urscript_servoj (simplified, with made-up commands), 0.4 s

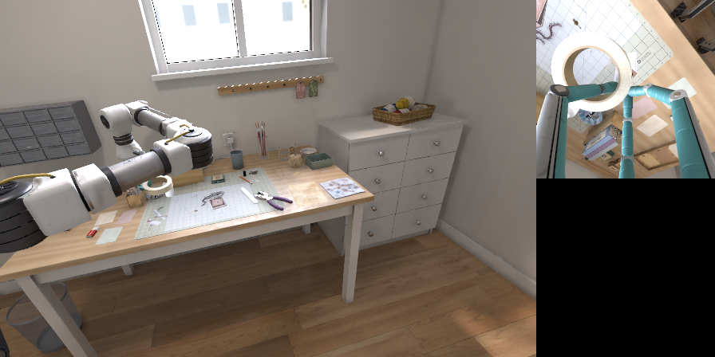R joints 100 62 -80 102 -92 95 116, 555 -272 176, 14 1 -99, -25 97 -2, 6, tips 0 -18 197, 3 5 197, -1 5 196. Torso joints 250. Base. Camera -420 -599 617, 88 -17 -45, -23 -97 -8
servoj([1.7379, 1.0772, -1.3964, 1.7818, -1.5985, 1.6545, 2.0201])
rq_move(246)
set_thumb([0.000, -0.018, 0.197])
set_index([0.003, 0.005, 0.197])
set_middle([-0.001, 0.005, 0.196])
set_torso([0.250])
set_base([0.000, 0.000, 0.0000])

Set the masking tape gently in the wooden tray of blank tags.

servoj([1.7366, 1.0812, -1.3963, 1.7808, -1.5985, 1.6528, 2.0150])
rq_move(182)
set_thumb([0.001, 0.029, 0.174])
set_index([-0.021, -0.028, 0.176])
set_middle([0.010, -0.028, 0.183])
set_base([-0.003, 0.063, 0.0032])
